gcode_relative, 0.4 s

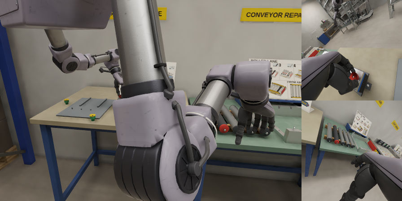R 401 -340 167, 0 0 -100, 100 0 0, 96, tips 15 -12 123, 26 105 124, 5 106 125, -16 106 122, -40 102 103. L 457 391 104, 1 -1 -100, -6 100 -1, 17, tips 17 -30 124, 22 -65 126, 5 -60 125, -12 -43 56, -28 -40 51. Base. Camera -161 -480 444, 67 66 -33, 71 -70 2

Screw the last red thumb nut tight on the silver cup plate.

T2 G91 G1 X0.6 Y0.6 Z0.0 A-0.4 B-0.1 C-2.7 S2.8
